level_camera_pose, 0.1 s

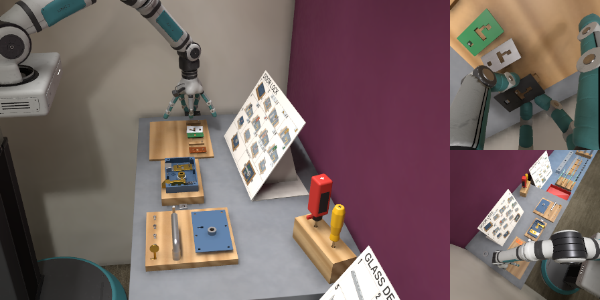R -120 824 1671, 0 100 0, -13 0 99, 30, tips 0 -25 146, 96 -31 142, 11 19 145, -11 19 145, -91 -30 144. Base. Camera 1713, 1 51 86, 100 -2 0
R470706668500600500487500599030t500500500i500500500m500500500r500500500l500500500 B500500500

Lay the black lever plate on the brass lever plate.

R469704655500600501487499599015t500521488i497501501m497482492r502482492l502501500
